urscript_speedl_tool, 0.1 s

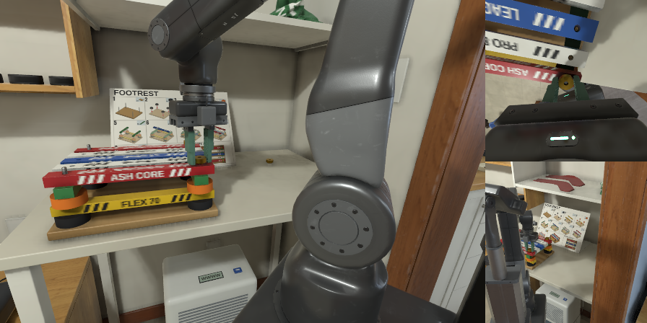R -88 151 492, 0 100 0, 81 0 59, 29. Base. Camera 286, 1 30 95, 100 -4 0

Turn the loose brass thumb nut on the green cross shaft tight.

speedl(in_tool([0.000, 0.000, 0.000, 0.01, 0.04, 2.10]), a=5)
rq_move(255)
set_base([0.000, 0.000, 0.00])
